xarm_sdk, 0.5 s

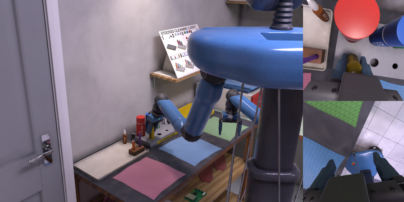R 527 69 92, 0 0 -100, 0 -100 0, 94. L 518 517 85, 20 28 -94, 81 -59 0, 32. Base. Camera -1204 334 938, 93 10 -36, 11 -99 0
right.set_servo_cartesian([527.2, 69.0, 91.8, 180.0, 0.0, 0.0])
right.set_gripper_position(850)
left.set_servo_cartesian([518.5, 516.8, 85.0, 180.0, -20.2, 54.0])
left.set_gripper_position(286)
base.move(0.0, 0.0, 0.0)

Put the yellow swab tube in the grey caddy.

right.set_servo_cartesian([527.2, 69.2, 92.1, 180.0, 0.0, 0.0])
left.set_servo_cartesian([518.4, 517.0, 63.7, 180.0, -20.2, 54.0])
left.set_gripper_position(1)
base.move(0.0, -0.1, 0.0)
